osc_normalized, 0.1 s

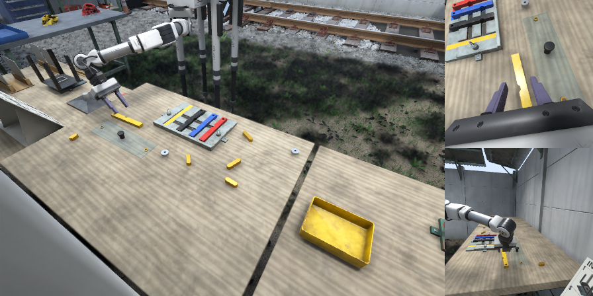R 875 131 69, 0 63 -78, 100 0 0, 48. Base. Camera 1340 952 615, -61 -37 -70, -52 85 0

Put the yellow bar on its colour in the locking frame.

[0.003, 0.001, -0.015, 0.000, 0.001, 0.016, 0.13, 0.000, 0.000, 0.000]
